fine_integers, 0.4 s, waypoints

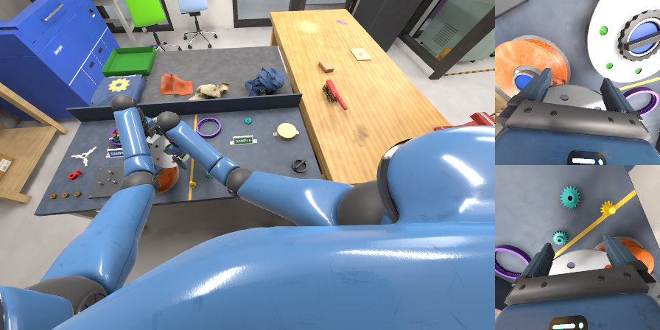R 545 121 117, -2 -2 -100, -75 66 0, 94. L 679 273 121, 2 1 -100, 75 -66 1, 94. Base. Camera 94 -19 763, 46 -14 -88, -29 -96 0
54470,12081,11679,12801,-28460,110,9400,67930,27261,12109,28649,12886,315,9400,0,0,0

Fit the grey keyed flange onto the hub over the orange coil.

54803,12465,11967,12899,-28621,108,9400,67513,26819,11972,28686,12861,39,9400,-307,684,102
